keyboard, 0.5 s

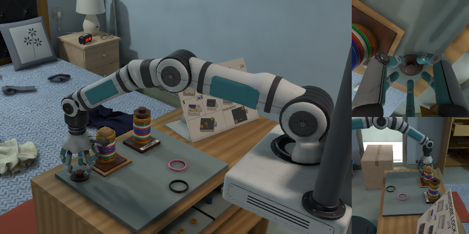R -295 853 1200, 1 100 0, -89 0 -46, 56, tips 0 -36 146, 35 -11 146, 21 29 146, -21 29 146, -34 -11 146. Base. Camera 908, 2 47 88, 100 -5 0

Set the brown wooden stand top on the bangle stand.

> a1 f13 s1 x34 thumb 0 12 0 index -11 4 0 middle -7 -11 0 ring 7 -10 0 little 12 4 0
